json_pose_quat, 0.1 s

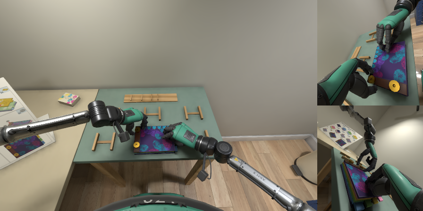R 361 -33 36, 36 55 -75, 38 65 66, 0, tips 14 50 121, 23 52 126, 3 53 127, -13 47 122, -27 49 109. L 394 91 45, 0 0 -100, -67 74 0, 38, tips 16 -21 125, 24 -72 126, 6 -77 125, -10 -41 63, -22 -40 56. Base. Head 0 48. Camera 96 0 566, 64 0 -77, 0 -100 0
{"right": {"position": [0.361, -0.033, 0.036], "rotation": [0.104, 0.252, 0.902, 0.334], "gripper": 0.000, "thumb": [0.014, 0.050, 0.121], "index": [0.023, 0.052, 0.126], "middle": [0.003, 0.053, 0.127], "ring": [-0.013, 0.047, 0.122], "little": [-0.027, 0.049, 0.109]}, "left": {"position": [0.394, 0.091, 0.045], "rotation": [0.001, -0.361, 0.933, 0.001], "gripper": 0.038, "thumb": [0.016, -0.021, 0.125], "index": [0.024, -0.072, 0.126], "middle": [0.006, -0.077, 0.125], "ring": [-0.010, -0.041, 0.063], "little": [-0.022, -0.040, 0.056]}, "base": [0.000, 0.000, 0.000], "head": [-0.002, 0.834]}

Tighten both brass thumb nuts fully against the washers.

{"right": {"position": [0.360, -0.034, 0.025], "rotation": [0.097, 0.254, 0.905, 0.327], "thumb": [0.016, 0.048, 0.122], "index": [0.021, 0.044, 0.124], "middle": [0.004, 0.046, 0.124]}, "left": {"position": [0.395, 0.091, 0.045], "rotation": [0.000, -0.361, 0.933, 0.001], "gripper": 0.036, "thumb": [0.015, -0.022, 0.124], "index": [0.023, -0.072, 0.126], "middle": [0.006, -0.073, 0.125], "ring": [-0.010, -0.041, 0.065], "little": [-0.022, -0.040, 0.058]}, "head": [-0.005, 0.833]}
